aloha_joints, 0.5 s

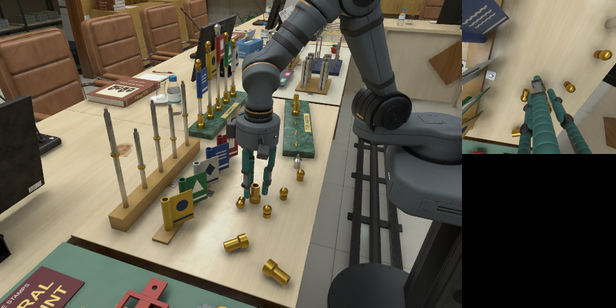R joints -16 -17 20 120 -12 46 43, 471 208 36, 0 0 -100, -38 -92 0, 40. Torso joints 632. Base. Camera 293 848 535, 30 -80 -52, -93 -36 0
[-0.278, -0.292, 0.347, 2.098, -0.216, 0.806, 0.757, 0.31, 0.632, 0.000, 0.000, 0.000]

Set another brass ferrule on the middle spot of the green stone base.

[-0.286, -0.294, 0.347, 2.100, -0.216, 0.804, 0.769, 0.31, 0.632, 0.000, 0.000, 0.000]
